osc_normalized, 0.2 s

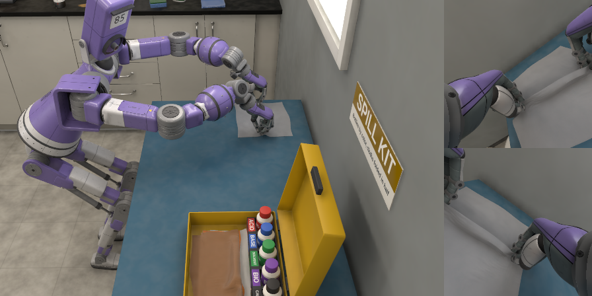R 730 -75 814, 1 0 -100, 100 -1 1, 0, tips 15 34 123, 25 45 124, 6 50 122, -10 42 58. L 722 106 836, 1 0 -100, -100 0 -1, 0, tips 19 -40 123, 23 -54 124, 7 -48 126, -10 -44 55. Base. Camera 561 -1487 1838, 1 78 -62, 100 -1 0

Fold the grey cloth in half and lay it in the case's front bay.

[0.000, 0.000, 0.000, 0.000, 0.000, 0.000, 1.00, 0.001, 0.010, -0.003, 0.000, 0.000, 0.000, 0.001, -0.007, 0.001, 0.000, 0.006, -0.008, 0.000, 0.000, 0.000, 0.000, 0.000, 0.000, 1.00, 0.000, 0.000, 0.000, 0.000, 0.000, 0.000, 0.000, 0.000, 0.000, 0.000, 0.000, 0.000, 0.000, 0.000, 0.000]
